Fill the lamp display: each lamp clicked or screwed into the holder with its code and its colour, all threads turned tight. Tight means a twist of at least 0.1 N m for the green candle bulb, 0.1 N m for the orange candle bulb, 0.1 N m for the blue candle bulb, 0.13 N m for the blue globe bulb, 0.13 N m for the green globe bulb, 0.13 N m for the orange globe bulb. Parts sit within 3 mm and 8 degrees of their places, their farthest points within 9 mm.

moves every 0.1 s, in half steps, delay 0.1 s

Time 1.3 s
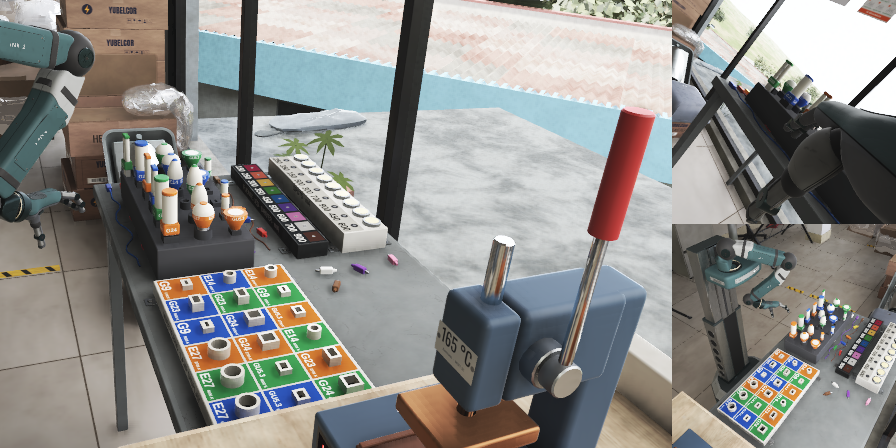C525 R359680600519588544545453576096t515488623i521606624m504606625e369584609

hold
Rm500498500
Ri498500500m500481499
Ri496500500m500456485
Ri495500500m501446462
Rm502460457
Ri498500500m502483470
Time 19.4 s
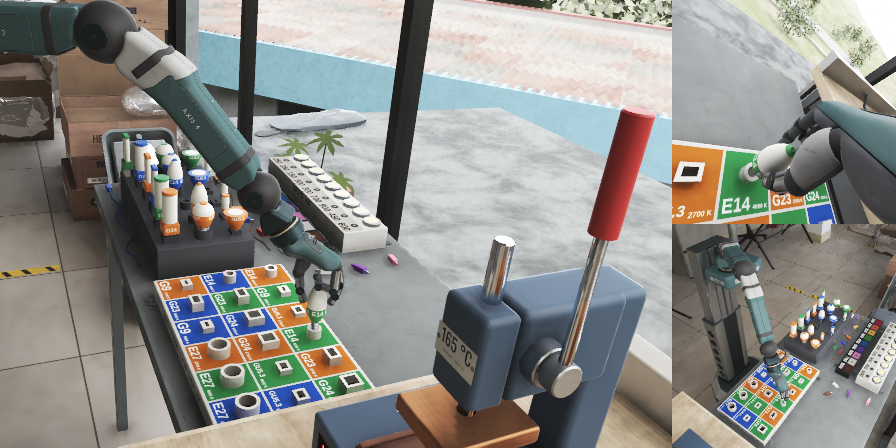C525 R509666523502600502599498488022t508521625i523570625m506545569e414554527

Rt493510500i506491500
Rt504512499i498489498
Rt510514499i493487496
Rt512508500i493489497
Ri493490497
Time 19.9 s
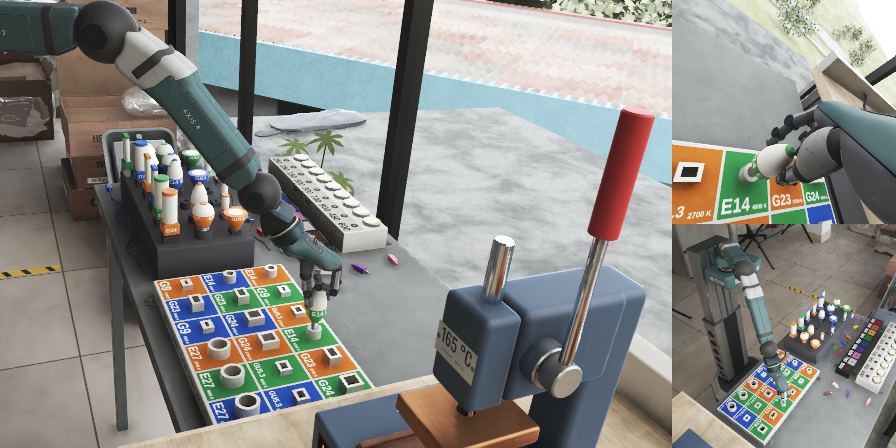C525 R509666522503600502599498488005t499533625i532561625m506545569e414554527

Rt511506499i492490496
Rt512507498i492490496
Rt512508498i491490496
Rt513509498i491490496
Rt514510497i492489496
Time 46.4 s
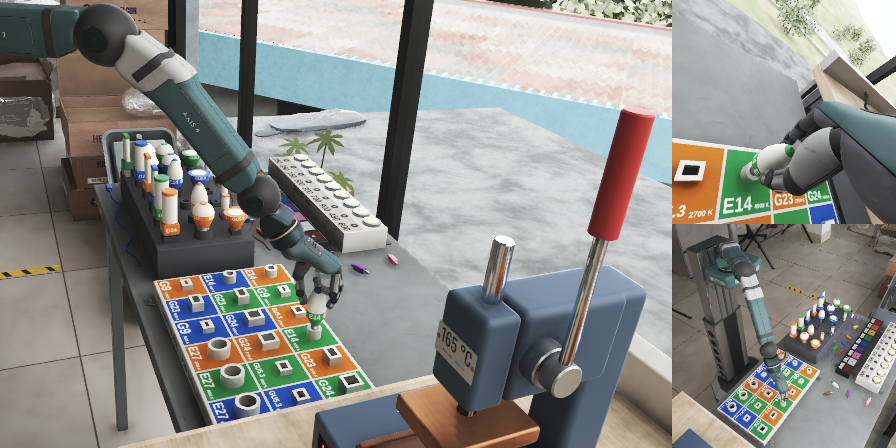C525 R509668523503600502599498488023t516520625i516571625m506545569e414556527

Rt481508500i517492500
Rt487509500i511491500
Rt498511499i502491499
Rt507513499i495488497
Rt510513499i492487496
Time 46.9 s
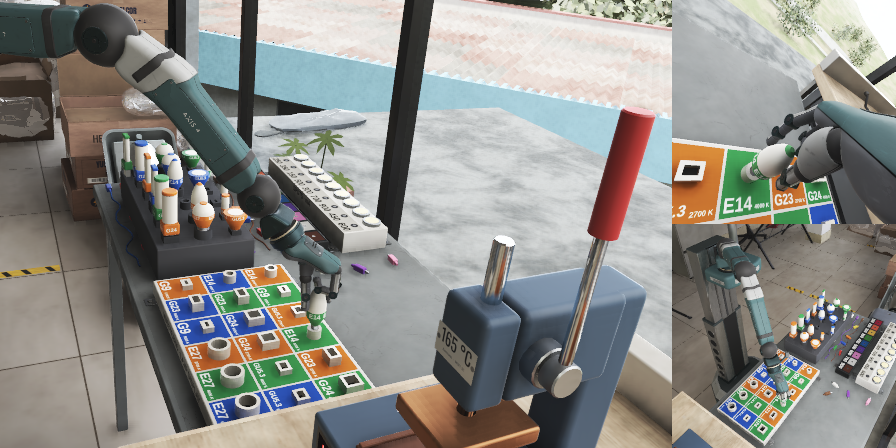C525 R509668523503600502599498488007t498531625i533561625m506545569e415556527

Rt511507500i493490497
Ri493490497
R500500500t512506499i493491496
Rt513507498i492491496
Rt513508498i491491496
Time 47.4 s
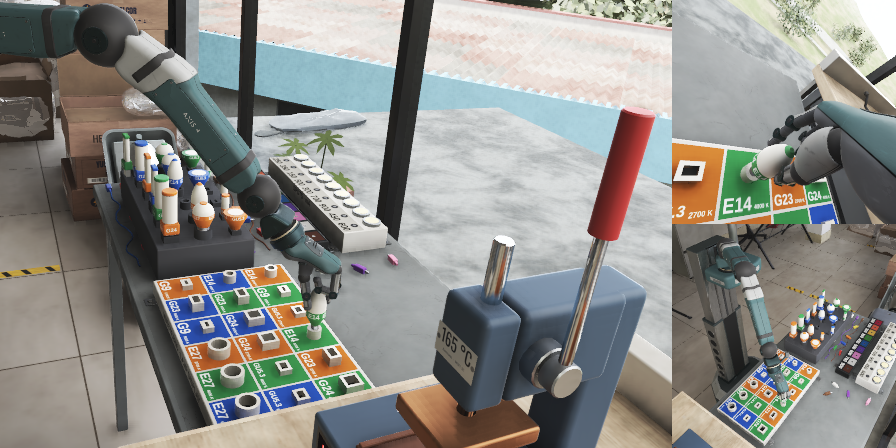C525 R509668522503600502599498488010t502529625i529563625m506545569e415556527

Rt514510497i491490496
Rt513512497i492489496
Rt512513496i494488496
Rt510514496
Rt504500499i498502500
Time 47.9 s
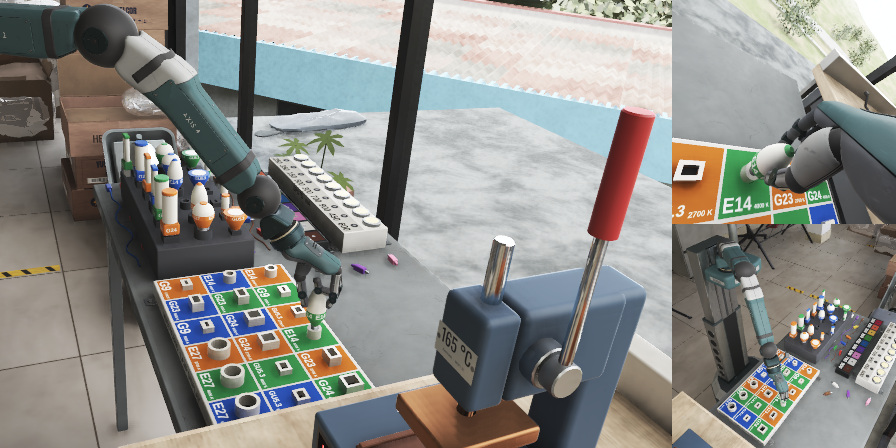C525 R509668522502600502599498488017t515524625i516566625m506545569e415556527

Rt502497499i499505500
Rt501496500i499505500
Rt495498500i504503500
Rt487501500i512499500
Rt482506500i518494500
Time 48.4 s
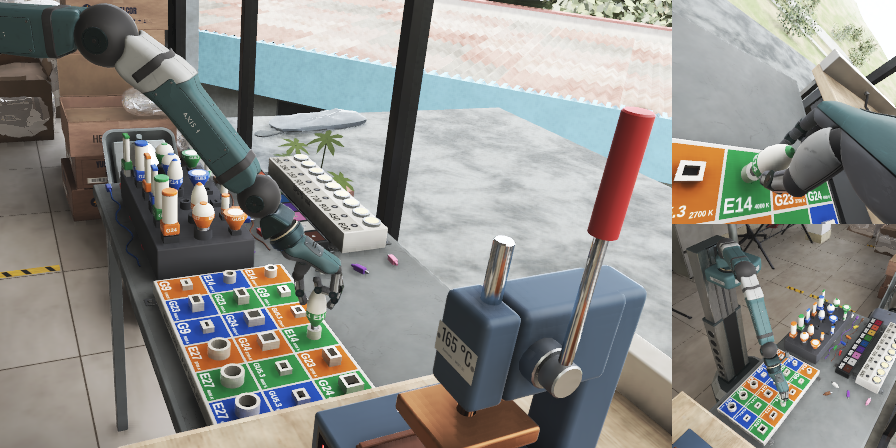C525 R509668523503600502599498488023t514520625i517571625m506545569e415556527

Rt484509500i514492500
Rt493510500i506491500
Rt504512500i498489499
Rt510514499i493487497
Rt512508500
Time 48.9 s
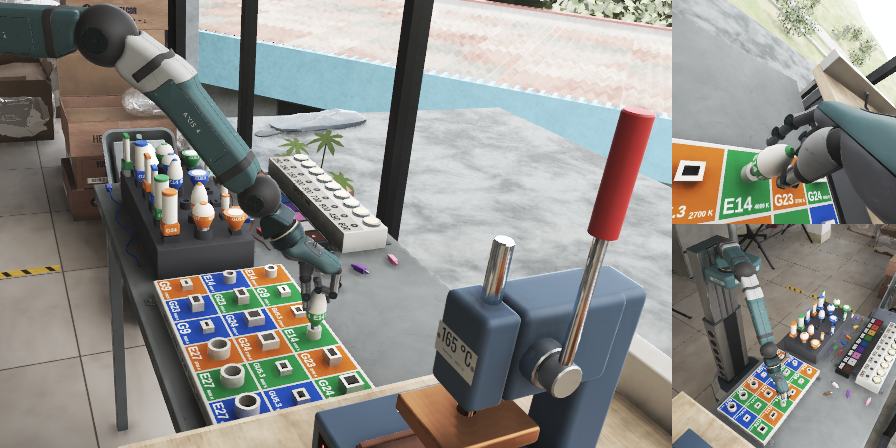C525 R509668523503600502599498488006t499532625i533560625m506545569e415556527

Ri493490497
Rt511507499i492491496
Rt512507498i492491496
Rt513508498i492491496
Rt514510497i492490496
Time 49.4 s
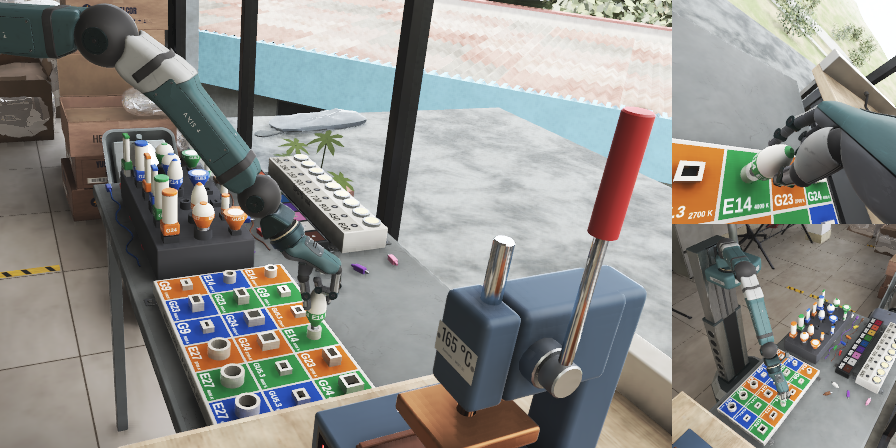C525 R509668523503600502599498488011t503528625i528563626m506545569e415556527

Rt514511497i492489496
Rt513513497i493488496
Ri495488496
Rt505500500i496501500
Rt503498499i498504500
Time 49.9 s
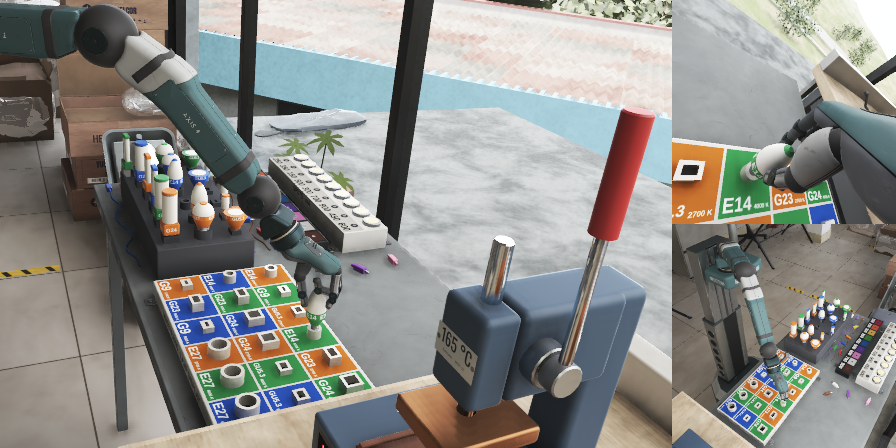C525 R509668522503600502599498488017t515524625i515566625m506545569e415556527

Rt502496499i499505500
Rt499497499i502504499
R500500500t490500500i509501500
Rt483504500i516496500
Rt482509500i517492500
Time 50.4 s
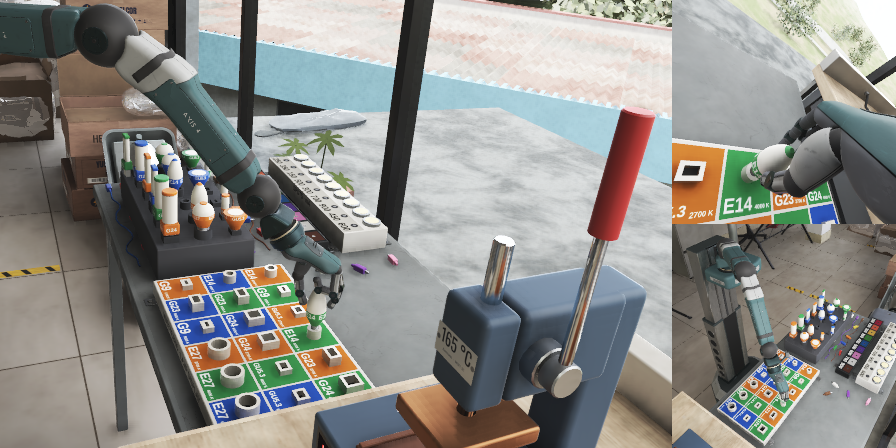C525 R509668523503600502599498488023t510520625i521571625m506545569e415556527

Rt489510500i509491500
Rt500511500i501490499
Rt508513499i494487497
Rt510513499i492487496
Rt511507500i493490497
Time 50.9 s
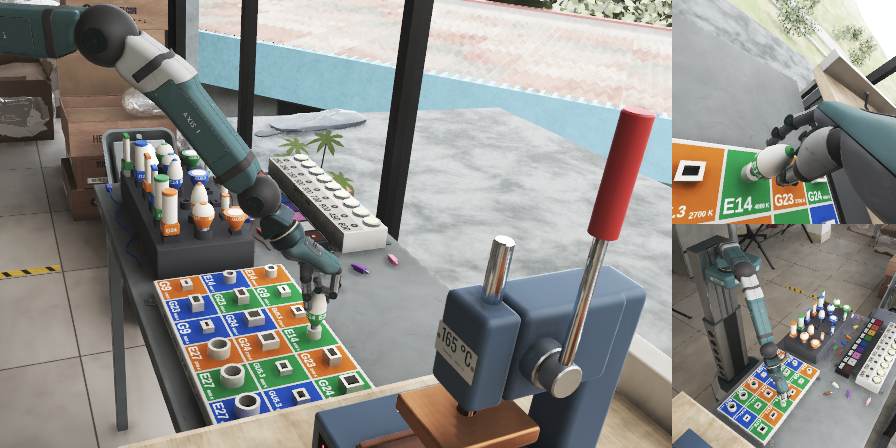C525 R509668523503600502599498488005t499532625i532560625m506545569e415556527

R500500500i493491497
Rt512506499i492491497
Rt513508498i492491496
Rt514509497i492491496
Rt514511497i492490496
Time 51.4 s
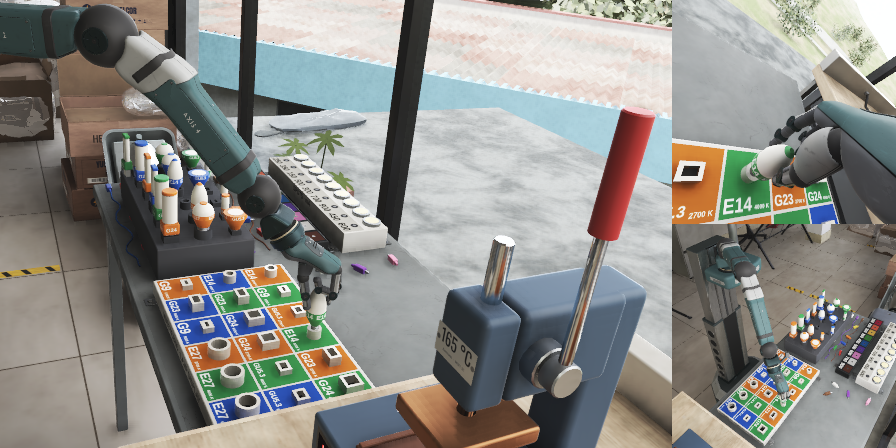C525 R509668523503600502599498488012t504527625i526564626m506545569e415556527

Rt513512497i492489496
Rt511514496i494488496
Rt509515496
Rt503499499i498502500
Rt502496499i499505500
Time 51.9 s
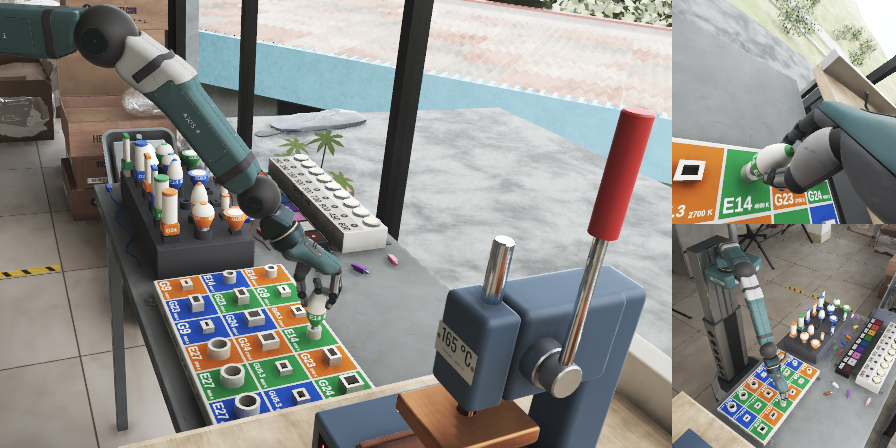C525 R509668522503600502599498488017t516523625i515566625m506545569e415556527

Rt501496500i500505500
R500500500t494498500i506503500
Rt486502500i514498500
Rt481508500i517493500
R500500500t486510500i513491500
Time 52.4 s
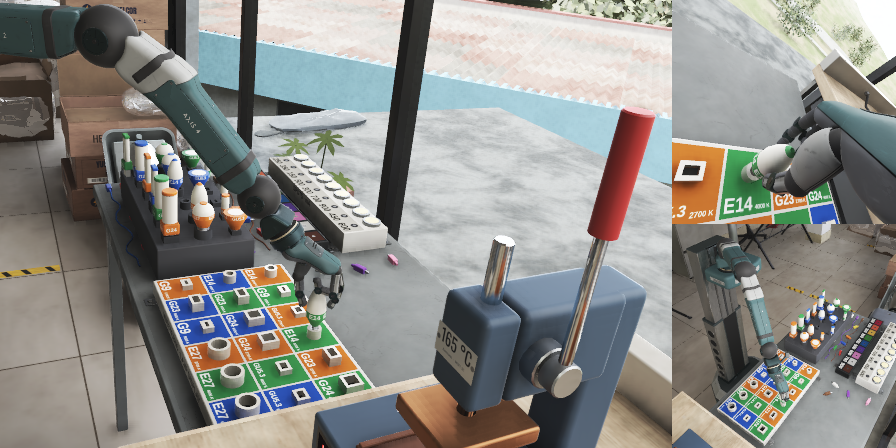C525 R509668523503600502599498488022t507521625i525570625m506545569e415556527

Rt495510500i504491499
Rt505512500i496489498
Rt510513499i492487497
Rt511508500i493490498
Rt511507500i493491497
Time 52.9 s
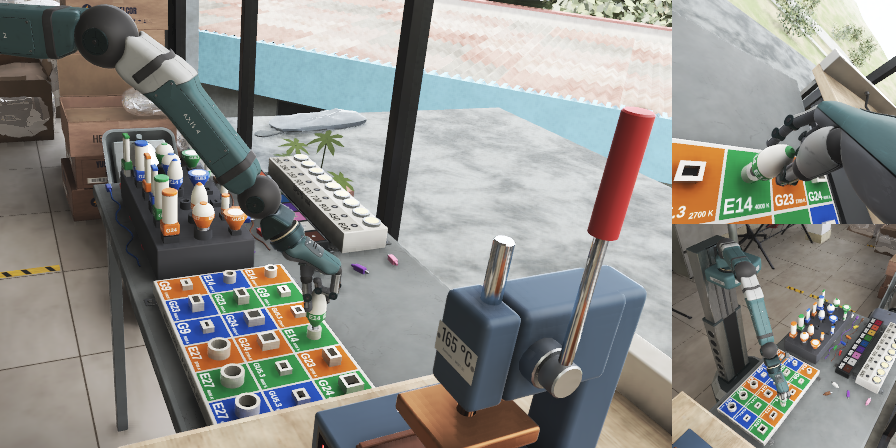C525 R509668523503600502599498488006t499532625i532560625m506545569e415556527

Rt512507499i493491496
Rt512508498i492491496
Rt513509497i492491495
Rt514510497i492490496
Rt513512497i493489496
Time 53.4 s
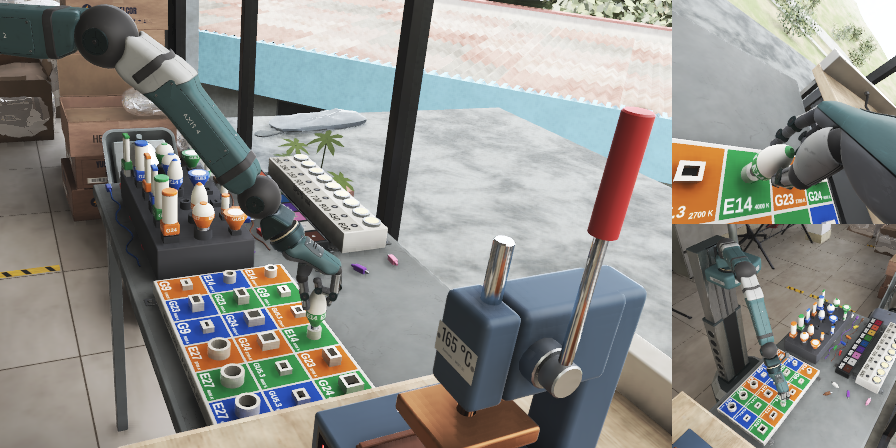C525 R509668523503600502599498488014t506526625i524565625m506545569e415556527

Rt512513496i494488496
Rt510514496
Rt505500499i497501500
Rt503497499i499504500
Rt502497500i499505500
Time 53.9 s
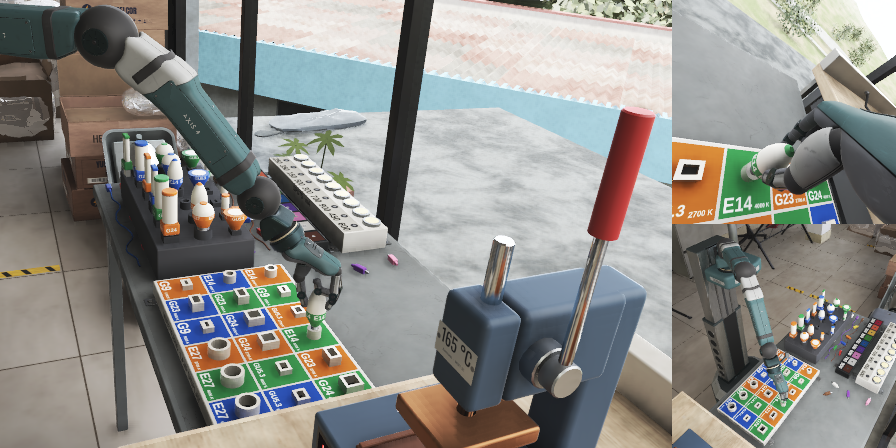C525 R509669522503600502599498488019t516522625i515567625m506545569e415556527

Rt497498500i503504500
R500500500t488501500i510500500
Rt482505500i516495500
Rt483509500i516492500
Rt491509500i508491500
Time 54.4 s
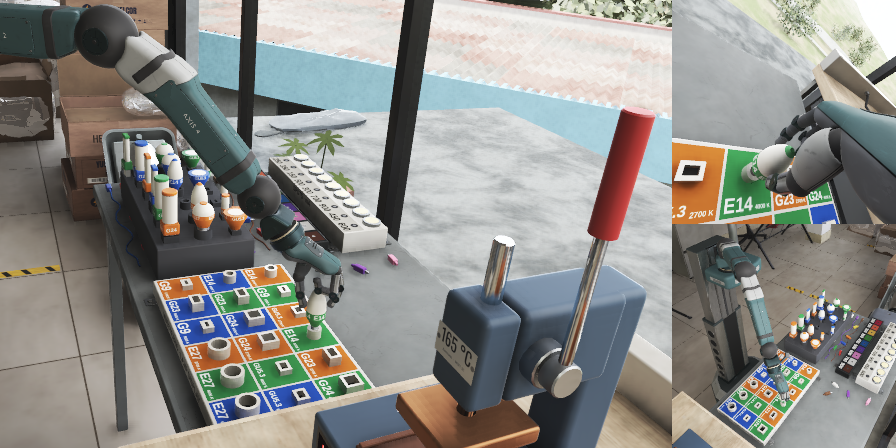C525 R509668523503600502599498488019t502522625i528568625m506545569e415556527

Rt502511500i500489499
Rt509513499i493487497
Rt510512499i492488496
Rt511507500i493491497
Ri493491497
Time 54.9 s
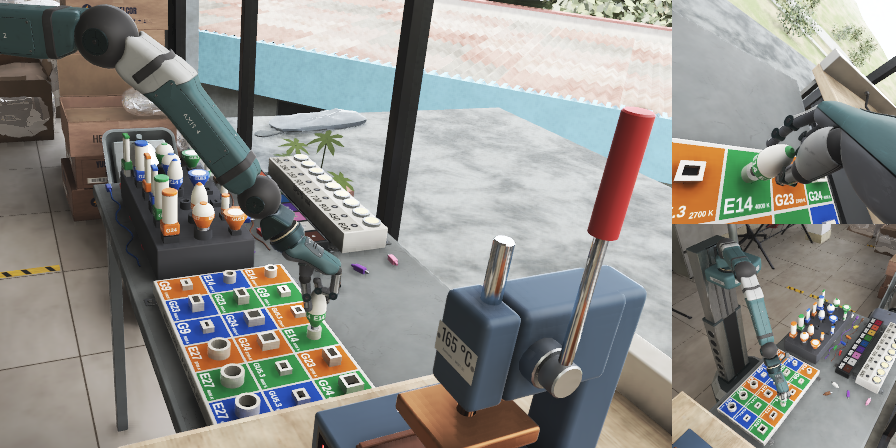C525 R509668523503600502599498488006t499532625i532560625m506545569e415556527

Rt512507499i492491496
Rt513508498i492491496
Rt514509497i491491496
Rt514510497i492490496
Rt513512496i493488496
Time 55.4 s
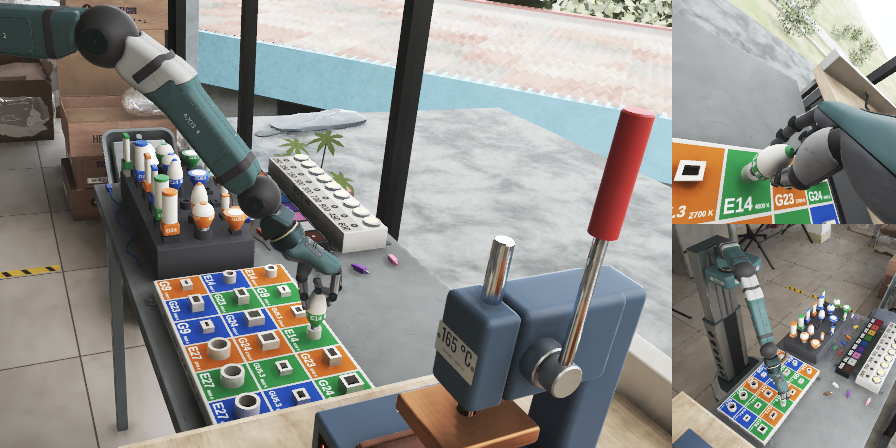C525 R509668523502600502599498488015t508525625i523565626m506545569e415556527

Rt511514496i495487496
hold
Rt503499500i498503500
Rt501496500i499506500
Rt499496500i501505500
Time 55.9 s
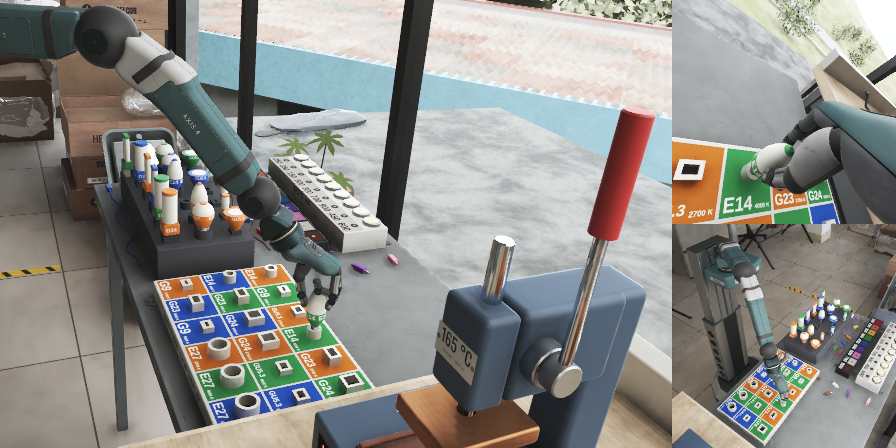C525 R509669522503600502599498488019t517522625i515568625m506545569e415556527

Rt492499500i507502500
Rt485503500i515497500
Rt481508500i517492500
Rt487509500i511491500
Rt497511499i502490499
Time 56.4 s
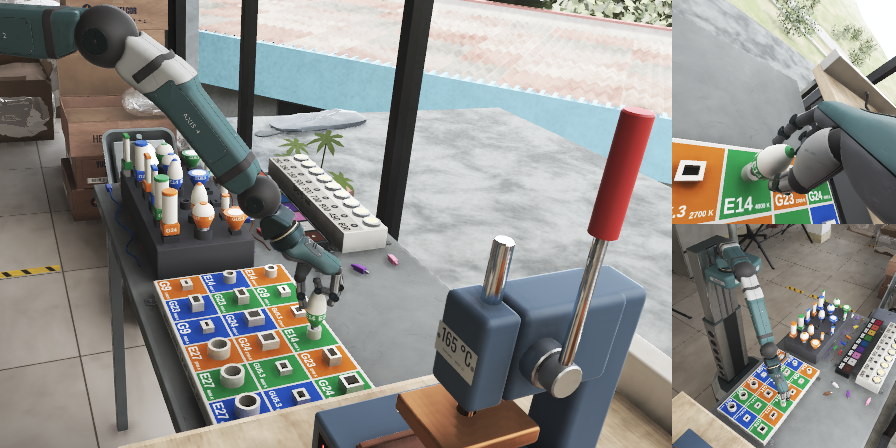C525 R509668523503600502599498488017t499524625i532566625m506545569e415556527

R500502500t507513499i495488497
Rt511513499i493487497
Rt511507500i493490497
Rt511507500
Rt512507499i492491496
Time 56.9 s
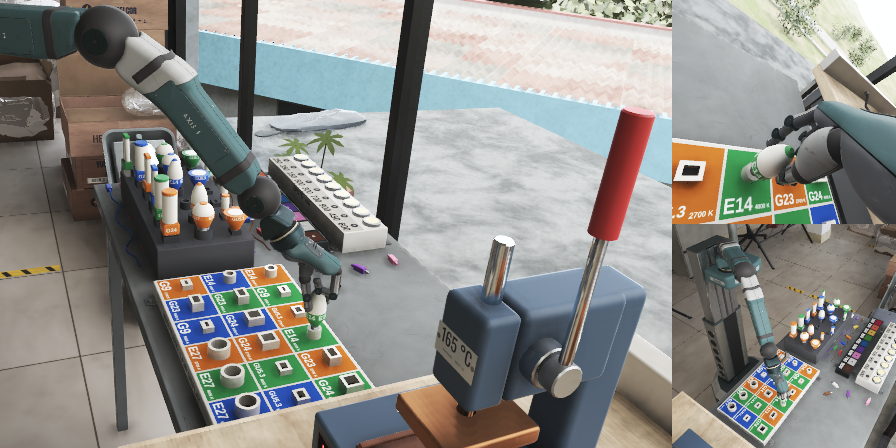C525 R509668523503600502599498488006t500531625i531561625m506545569e415556527

Rt513507498i492491496
Rt514508498i491491496
Rt515509497i491490496
Rt515511497i492490496
Rt516512497i494489496
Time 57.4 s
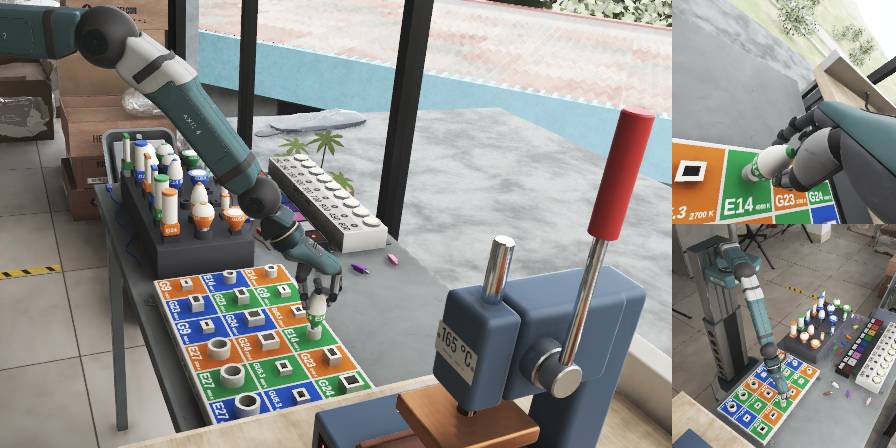C525 R509669523503600502599498488014t504526624i521565625m506545569e415556528

hold
Rt511511498i498490497
Rt511503500i498498499
Rt512496501i497505500
Rt511496500i498506500
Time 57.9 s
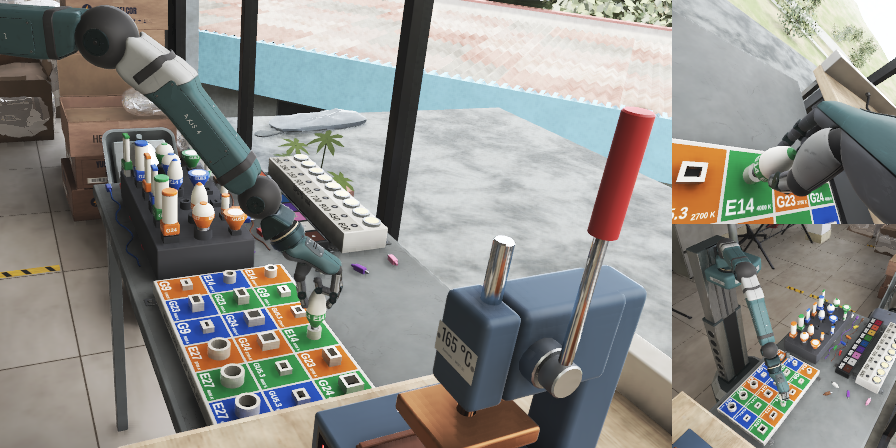C525 R509669523503600502599498489019t511522624i515568625m506545569e415556528

Rt506497500
R500500496500502500500t501498500
Rt499499500i501500500
Rt499500500i500501500
R500498500500500500500m500500501
Rt499501500i500501500m500499505
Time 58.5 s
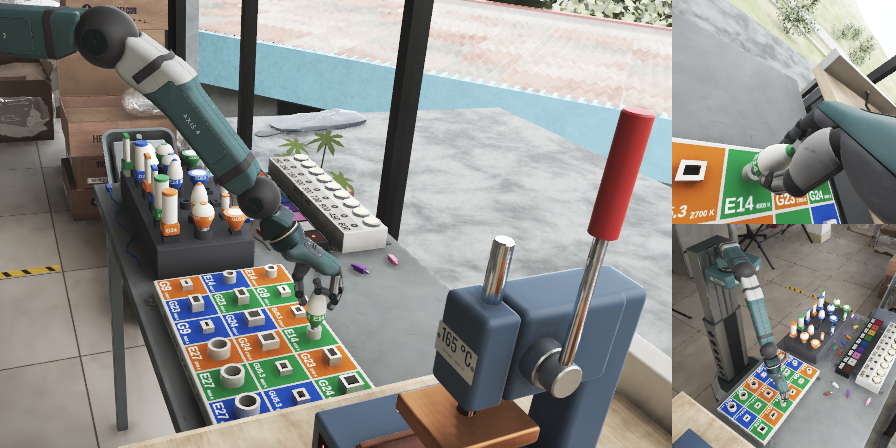C525 R509669523502600502599498488024t516519624i515572625m506545569e415556527

Rt499501500m500499504
R500496500t499497500i500504500m500499503
R500476500m500500501
R500450500
R500422500
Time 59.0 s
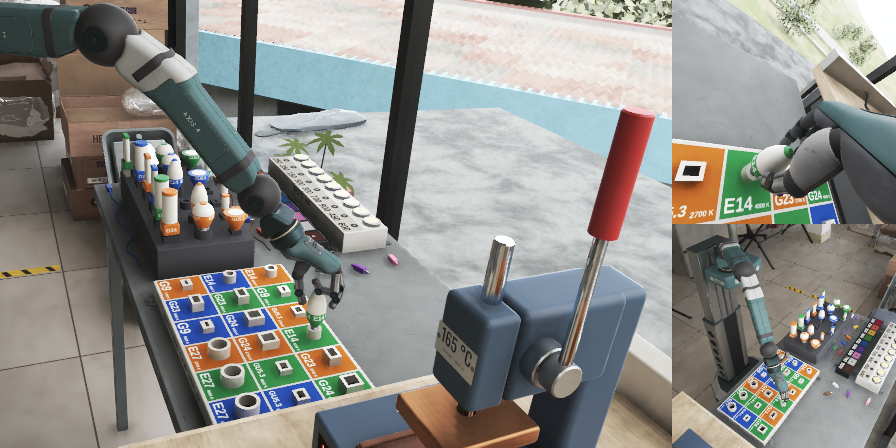C525 R509665523502600502599498488027t515517624i515576625m506543574e414552527

R495410503
R484410511500498500500
R473422522
R462438530501496502500
R451454539499494503500
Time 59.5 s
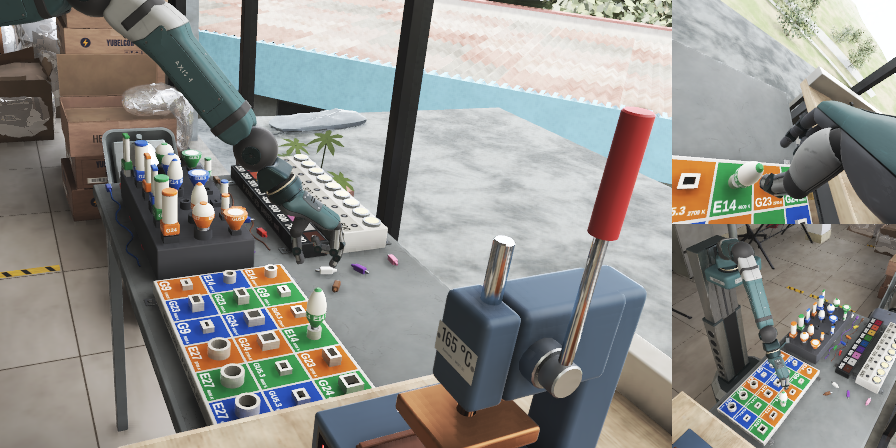C525 R505643526503600502599497489028t515517624i515577625m506543574e408531530

R439472548499492503500
R428486556498490501500
R422496562500488500500
R419500564501488502500
R417500565499488503500
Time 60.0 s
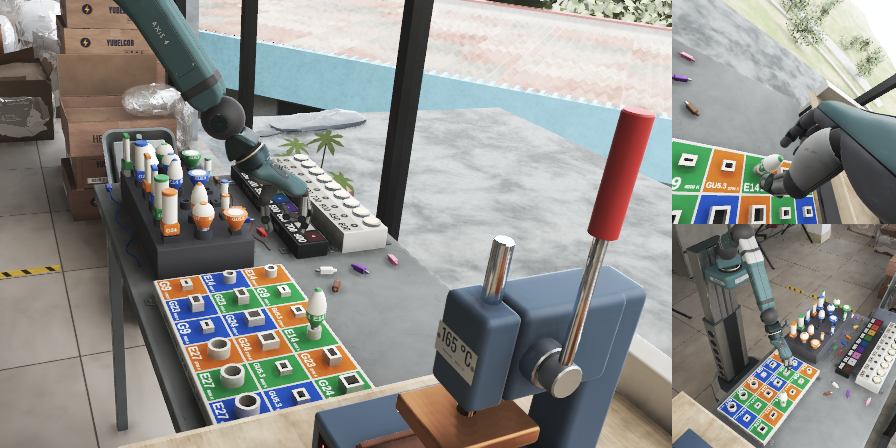C525 R486638540503600502600497498028t515517624i515577625m506543574e400516536

R418500566499486503500
R418500566499486503500
R418500566499484503500
R419500568498484501500
R419500568500482500500
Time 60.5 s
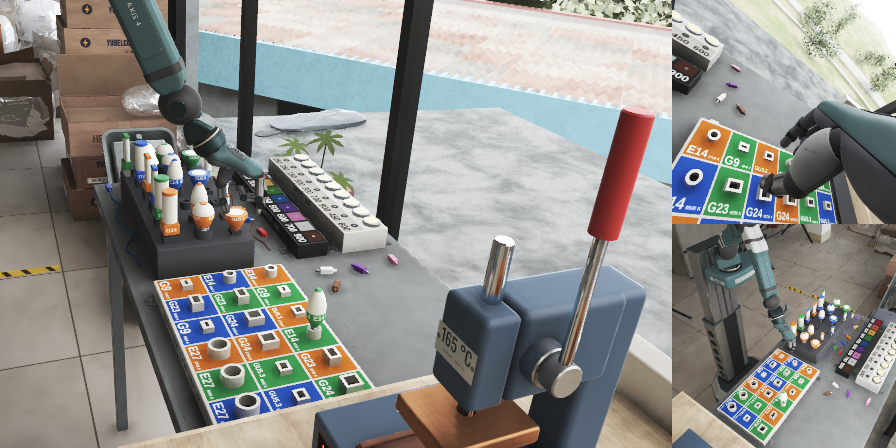C525 R464638556501600501599499512028t515517624i515577625m506543574e393507544

R416502567499482503500
R416502567499482503500
R419500568501480502500
R417500569500478500500
R418500566498478501500
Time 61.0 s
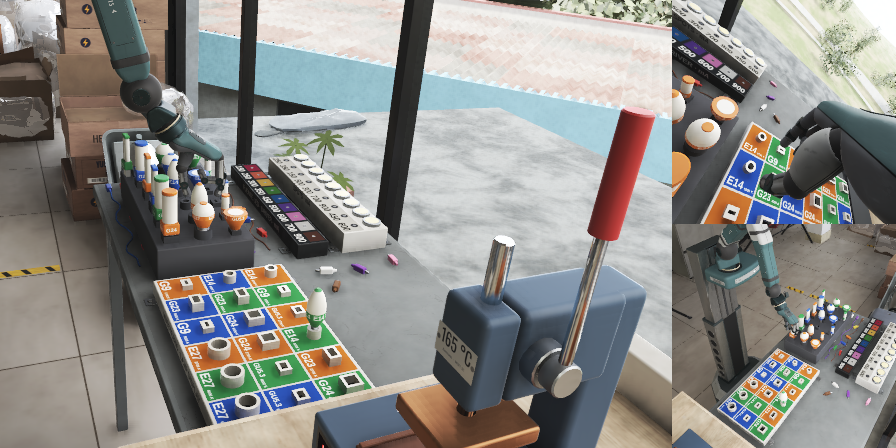C525 R442638574501600500596499529028t515517624i515577625m506543574e385502554

R422500562499478503500
R439500550501484502500
R459500537501488502500
R481500520
R493500508
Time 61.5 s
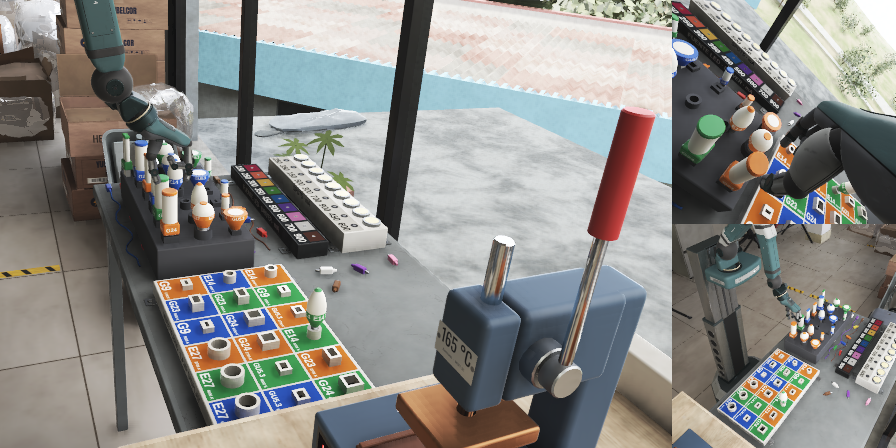C525 R426638586500600500590500544028t515517624i515577625m506543574e380500560

hold
hold
R500500500
hold
R500510500
R501524502
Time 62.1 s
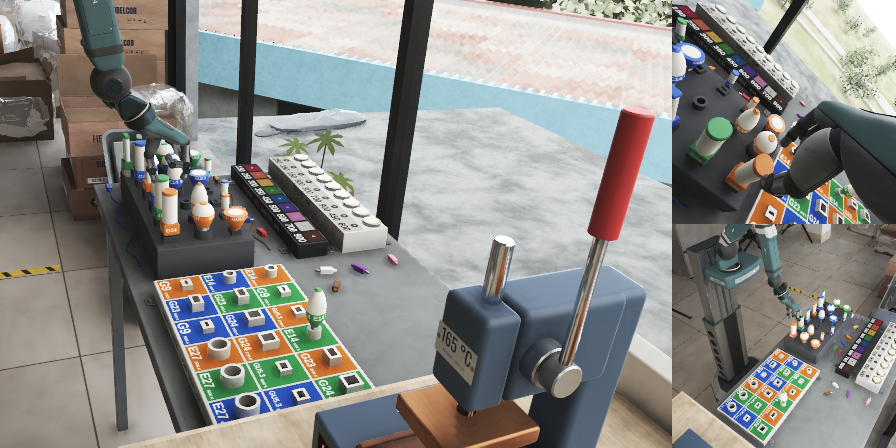C525 R426638586500600500590500544028t515517624i515577625m506543574e381501560

R501536502
R502542499
R500538500
R500528500
R500516500
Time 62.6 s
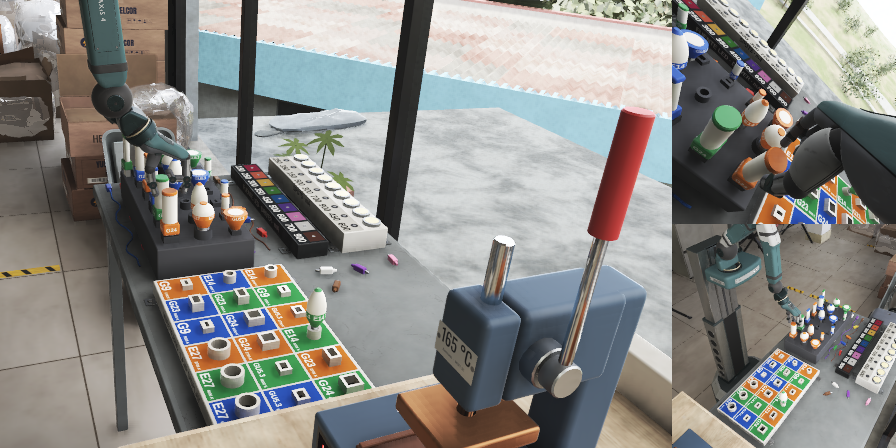C525 R426647587500600500590500544028t515517624i515577625m506543574e388508564

hold
hold
Rt500502500i500499500
Rt500506500i500496500
hold
Rt500505500i501496500
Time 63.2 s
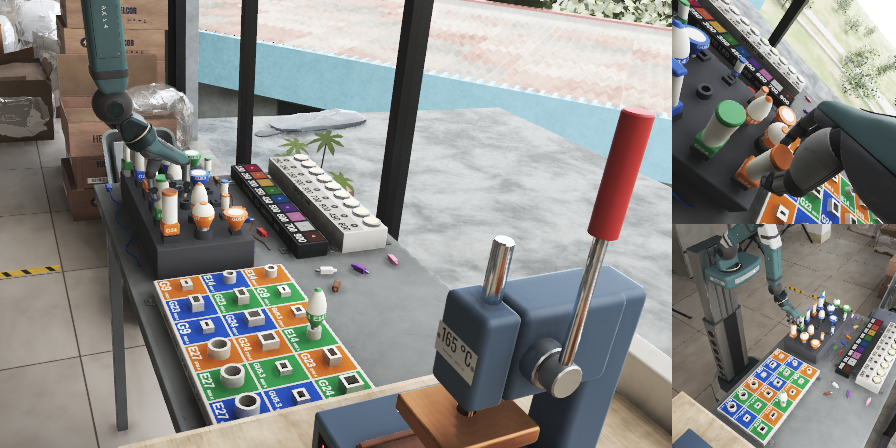C525 R426649587500600500590500544022t515521624i515574625m506543574e388509564

Rt500504500i500496500
Rt500504500i500496500
Rt500504500i500496500
Rt500504500i500496500
Rt500503499
Rt500508498i501492498m500500497
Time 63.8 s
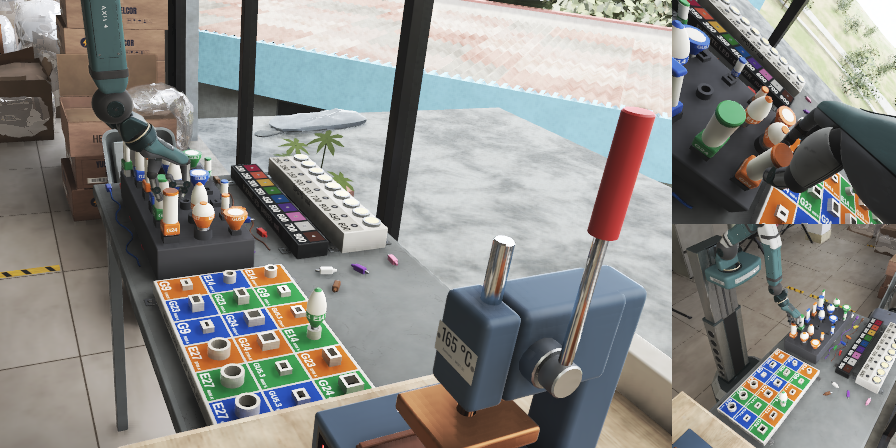C525 R426649587500600500590500544016t515526625i515570626m506543574e388509564

Rt501514496i502487496
R500492500m500500497
R500476500t501514496i502487497m500500497
R499452498m500500497
R499428498m500500497
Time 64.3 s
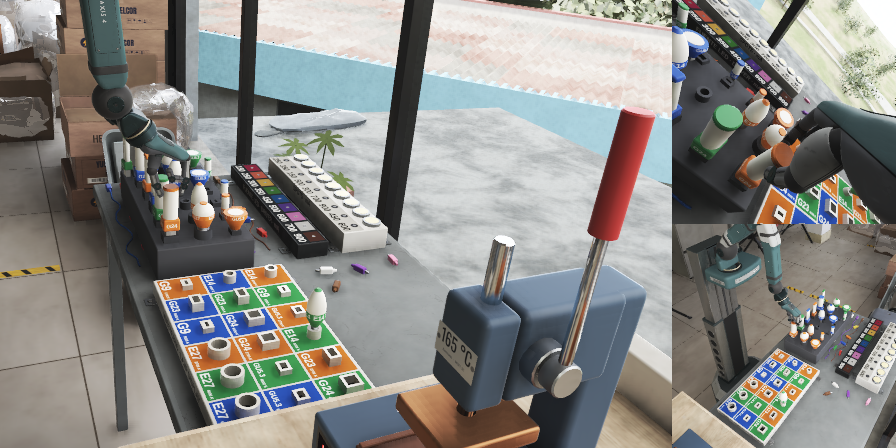C525 R426644587500600500590500544014t516528624i516569625m507544569e384505562

R497410502500498500500
R492402507500496500500t501513497i501485497m500500497
R483404514500494500500
R471416525500490500500m500500497
R457434538500486500500
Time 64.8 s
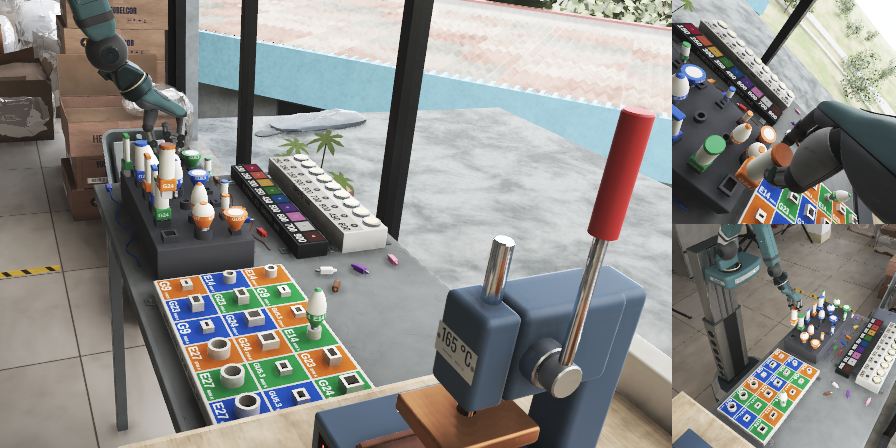C525 R422619589501600500588499548014t516527624i515568626m507544565e363488553

R445454549500482500500
R433474560500476500500i502487496m500501499
R422490569500472500500
R415496573501470502500
R411500575501470502500
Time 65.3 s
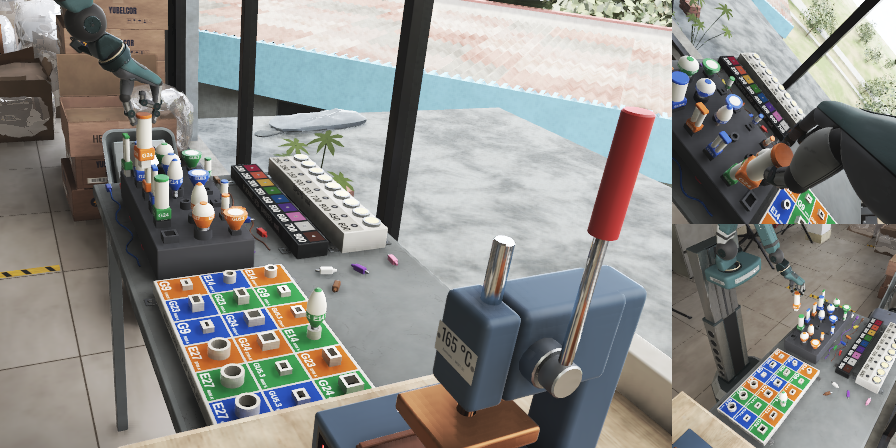C525 R404612605501600500575499566015t516527624i515568625m507545563e351484553

R407500575501468502500
R406500573501468502500
R403502572501468502500
R399502570501466502500
R397502566501466502500
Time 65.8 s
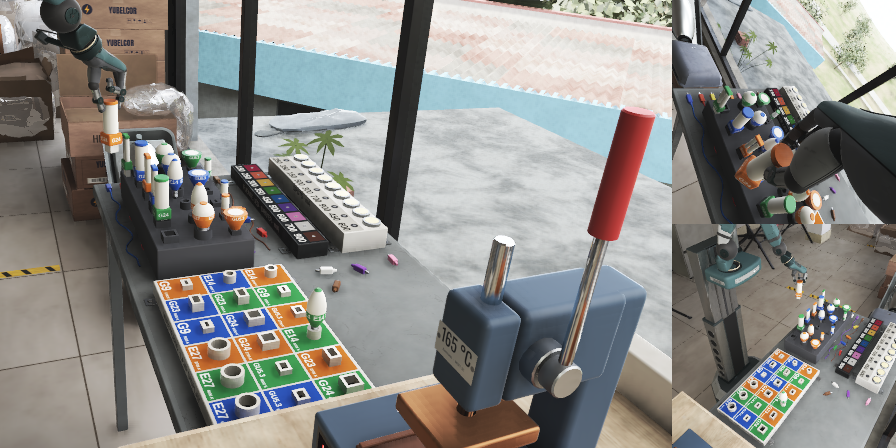C525 R380612623501600500552500585015t516527624i515568625m507545563e344484558

R396500565501468502500
R394500561501468502500
R392500558501468502500
R392500556501470502500
R390502552501470502500
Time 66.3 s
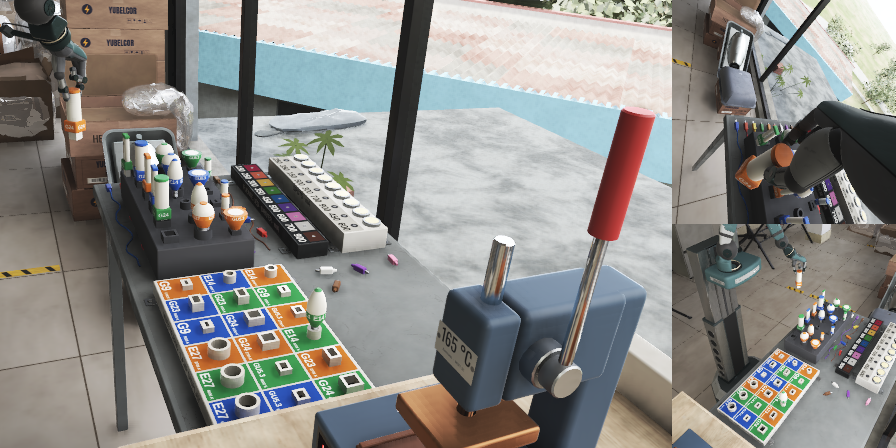C525 R354612638501600500525500597015t516527624i515568625m507545563e338485564

R389502548501470502500
R387500544501470502500
R386500543501472502500
R384502539501472502500
R384502537501472502500
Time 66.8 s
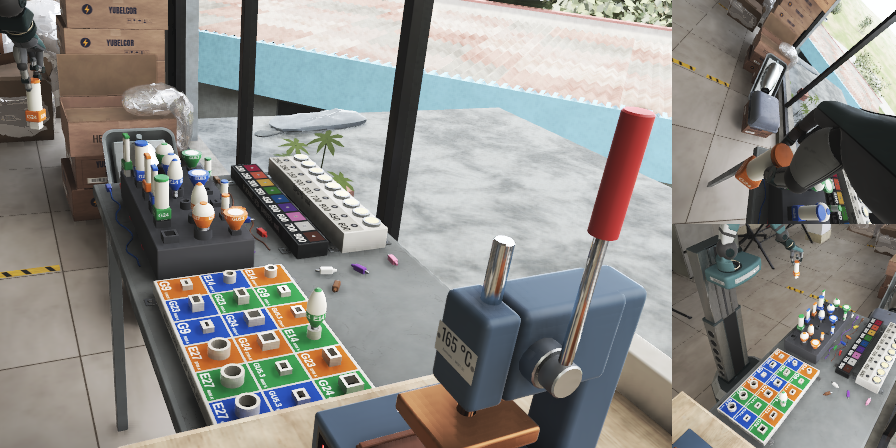C525 R325612649501600500498500600015t516527624i515568625m507545563e330487570

R384500535501474502500
R384500530501474502500
R383500529501476502500
R383502529501476502500
R382502527501478502500
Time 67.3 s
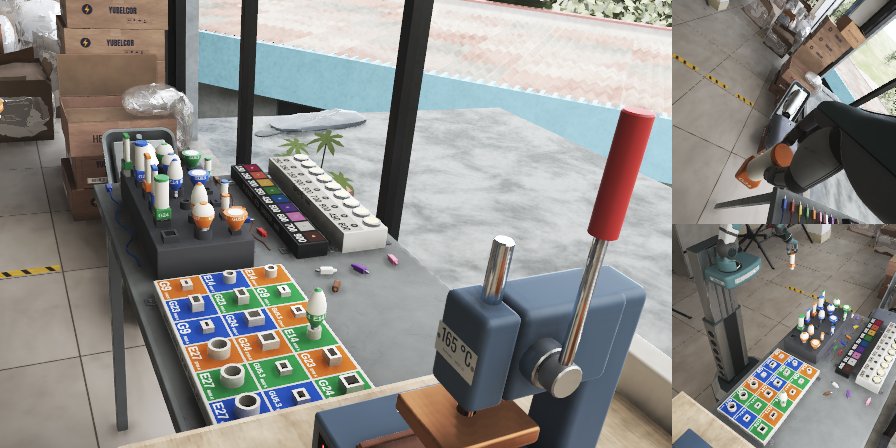C525 R296612657501600500475500597015t516527624i515568625m507545563e320491577

R384500526501478502500
R384500526501480502500
R387502524501482502500
R394502523501482502500
R416508517501486502500
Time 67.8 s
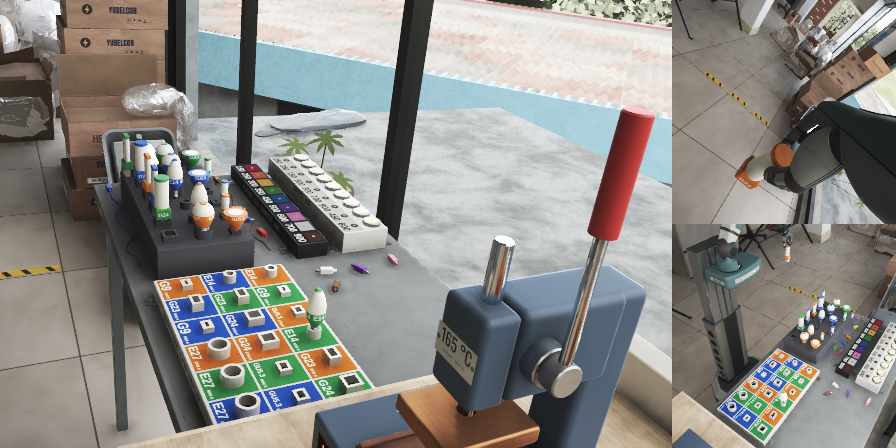C525 R267612664500600500458500591015t516527624i515568625m507545563e308497583

R448518509501492502500
R476518502
hold
R497502499
hold
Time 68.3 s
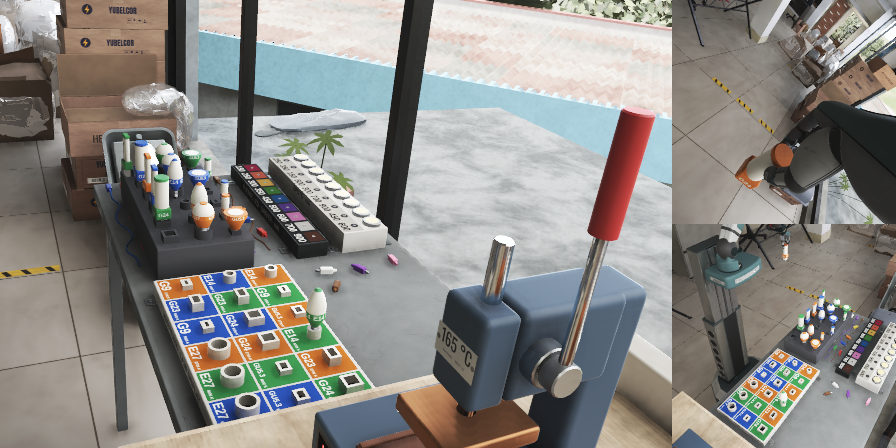C525 R260615666500600501455499589015t516527624i515568625m507545563e305500586

hold
hold
B500500499
B497500493
B493500483
B489500471
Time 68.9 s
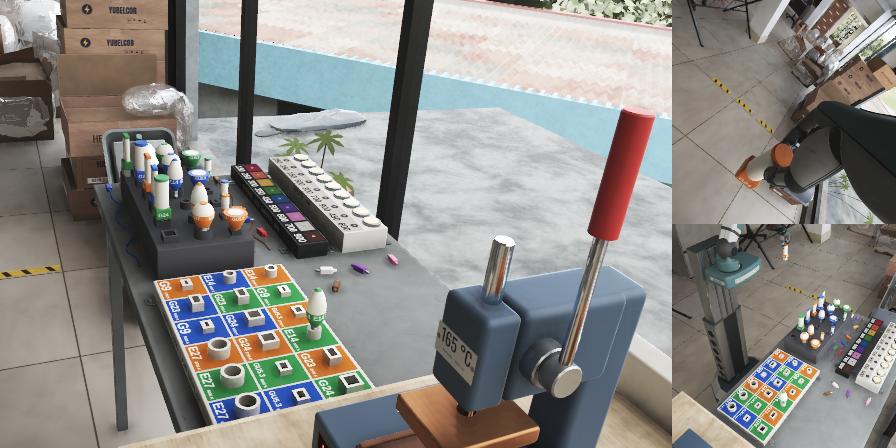C525 R261615666500600501456499590015t516527624i515568625m507545563e305501585

R502498499 B485501459
B481501449
B477501441
R500500500 B474501435
B472502428
